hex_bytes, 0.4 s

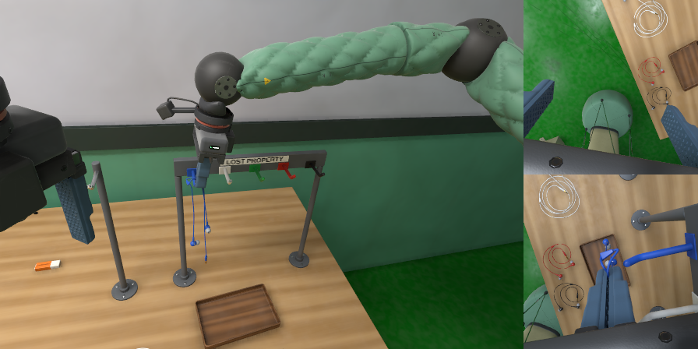R -91 363 524, -17 98 -5, -26 0 96, 1. L -174 217 162, 0 100 0, 38 0 93, 110. Camera 774, 5 54 84, 100 -9 0

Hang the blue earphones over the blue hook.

7FC9338107FB7F37FDFFF800800800800800800000
